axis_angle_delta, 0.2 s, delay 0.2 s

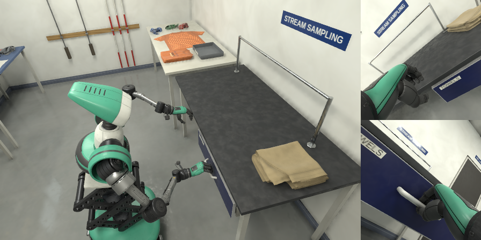R 618 -81 687, 82 -1 -58, 58 2 82, 0, tips 15 40 123, 20 48 122, 5 48 121, -12 50 120, -28 55 109. L 553 204 887, 38 1 -93, -93 -1 -38, 36, tips 15 -21 124, 21 -72 125, 4 -73 125, -13 -73 121, -28 -74 109. Base. Camera 303 -951 1830, 14 77 -62, 97 -23 -7

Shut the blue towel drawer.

right position: 0.7 -0.2 0.3; rotation: 0.83 0.11 -0.55 0.6; thumb: 0.5 3.3 -1.7; index: 0.0 -1.3 -0.7; middle: 0.0 -0.1 -0.1; ring: 0.0 -0.2 -0.1; little: 0.2 -0.5 -0.2
left position: -0.1 0.0 0.1; gripper: 3.6; thumb: 0.0 0.0 0.0; index: 0.0 0.0 0.0; middle: 0.0 -0.1 0.0; ring: 0.0 0.0 0.0; little: 0.0 0.0 0.0
base: 0.0 0.0 0.0
